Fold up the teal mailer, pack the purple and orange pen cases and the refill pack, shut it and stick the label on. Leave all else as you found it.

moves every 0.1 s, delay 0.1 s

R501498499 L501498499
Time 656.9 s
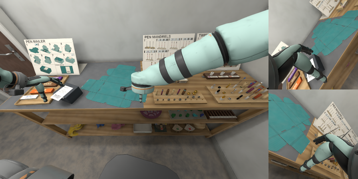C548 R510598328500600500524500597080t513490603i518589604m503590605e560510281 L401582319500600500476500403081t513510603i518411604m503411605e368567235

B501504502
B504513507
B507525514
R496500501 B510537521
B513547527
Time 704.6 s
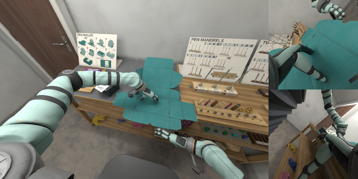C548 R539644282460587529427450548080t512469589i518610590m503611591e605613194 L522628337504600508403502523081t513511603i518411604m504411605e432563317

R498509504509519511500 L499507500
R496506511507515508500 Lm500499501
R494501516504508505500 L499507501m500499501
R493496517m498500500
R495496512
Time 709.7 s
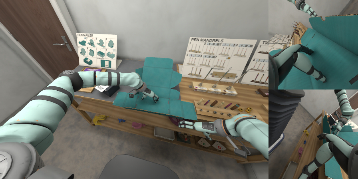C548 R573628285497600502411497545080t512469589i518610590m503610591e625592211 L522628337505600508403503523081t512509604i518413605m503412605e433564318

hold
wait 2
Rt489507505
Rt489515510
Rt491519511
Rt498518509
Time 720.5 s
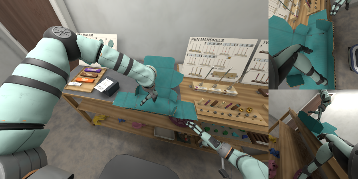C548 R577642287466581548453441566080t513469589i518610590m503611591e595615181 L518612322468592477426460446081t513515601i517410604m503406603e449527316

R487528510509504506500 L499507487499475502500
R489514519507503504500 L501518491500480501500
R492503522504502502500 L501524494500487500500
R496495520 L500522498
R498493514 L499514499500499500500
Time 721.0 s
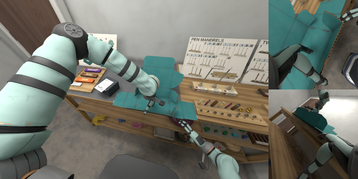C548 R571652295462571560463429560080t513469589i518610590m503611591e579624188 L519621316477591465451458424081t512515601i517410604m503406603e458525314

L499506498
L498504498499500500500
R499499500500500500500 L498504499t500498501m501499501
hold
R499490501t500505505i500493505m500495504
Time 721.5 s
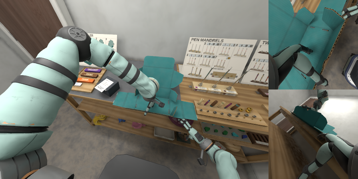C548 R571651298462571560462429560080t513469589i518610590m504610591e580625191 L519623317478591466451459423081t513517600i517410604m503407602e459527315

R499474500t500510509i500488509m500489509 Lt500497501
R506464504499498499500t500511509i500487509m500489509 Lm501498501
R516463510498494498500t500508506i500488508m500488508 Lt500496502m501498502
R524461515496490497500t500505503i500488507m498489506
R528458516493485495500t500504502i500488505m498489503
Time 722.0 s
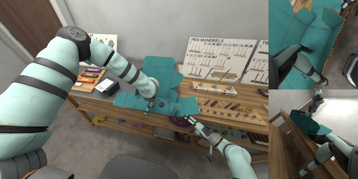C548 R576636301460573556457432559080t513481599i518595601m505594603e591621193 L520622317478592466451460423081t513517600i517409604m503406603e459527315

R522456516491481493500t500505502i500488503m499489501 L497505500498506501500t499495502
R512456517491478491500t500507503i500492501m500495500 L493505502498517501500t499494502
R500459519492476490500t500507503m500497500 L490505504498525501500t498493502m502497500
R490465522493475489500t500510503 L489506506498527501500t495492502m503496500
R482470524494477488500t500509502 L491506506498524500500
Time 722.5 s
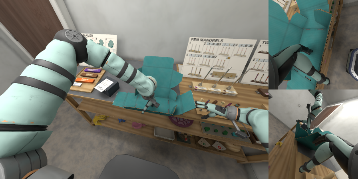C548 R582614310457586526426450544079t513490603i518581605m503581605e619601217 L517622319469591473433459438081t517516601i517409603m502408604e455529316

R477474524495481488500t500504501i500495501m500497500 L492505505497520500500t494496500m503495499
R473478522496487490500t500502500i501500500m500501500 L494505502497514501500t496498500m502493499
R470482518498492492500t500502500i500501500 Lt497500500
R471487513499496494500m500504500 Lt498501500m501492499
R475491508499499495500 Lt498502500m502491499
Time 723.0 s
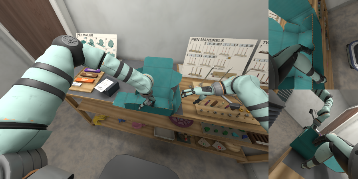C548 R569603321470595508408468525070t513497604i518580605m504579605e620586244 L515623321464592481420460456081t512511602i517409603m504409603e450533317

R478494505499500496500 Lt498502499m502490498
R478498504499500496500 Lt499502499
R480502504499500496500 Lm502490498
R481505504499500497500 Lt501502499m502489498
R483506504500500497500i500503499 Lt501501500
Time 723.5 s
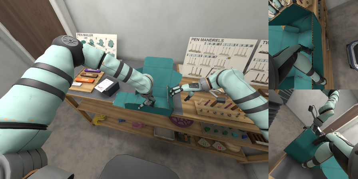C548 R558603324477597506406477525069t513498604i518578606m504581605e617584253 L515623321464592481420460456081t511514601i517409603m504409603e450533317

R487506503500500497500i500504499 Lt501501500m502488498
R491505502499500497500m499502500 Lt501500500
R495503501i500503500 Lt501500500m501487498
R497502500500500499500
R498501500500500499500 Lm501486498
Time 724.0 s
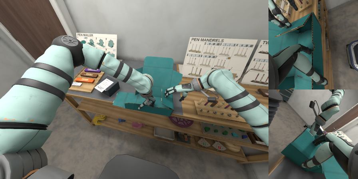C548 R553605325482598505405481525070t513498604i517581605m503580605e614585256 L515623321465592481420460456081t513515601i517408603m504408603e450533317

R499501500
hold
Ri501502499 Lm502485496
Rm501503500
Ri501501499 L498499497t500495502i500508502m500502501
Ri500499500 L497489494t500490504i500514503m500510502
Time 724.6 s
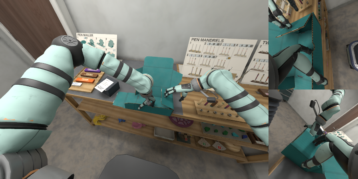C548 R553606325482598505405481525071t513498604i518583605m503581605e614585257 L515622321465592481419460456081t513515601i517408603m503407604e450533317

L496477493499502501500t500489503i500513501m500513501
L494469495500504499500t500491502i501507499m500511501e488480495
Rm499500500 L491470501501508496500t500494501i501503498m500511500
L488477510502512493500i500506499m500512500
Rm500499500 L486483517502515491500t500493500i500511500m500512500
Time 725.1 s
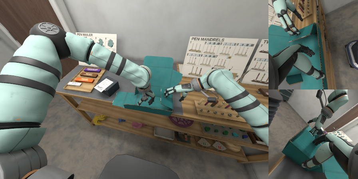C548 R553605324482598505405481525071t513498604i518581605m503583605e614584256 L512609320467593485414463464065t513502605i518425605m504424605e443525315

Rm501499501 L486486520502515490500t500489500i500505500m500510500
Rm501498501 L486488520502515490500t500490500i500505500m500505500
L487489520502515491500t500490500i500503500m500503500
L488491520502515491500t500498500i500505500m500502500
L490493522501516492500t500488498i500511498m500506498
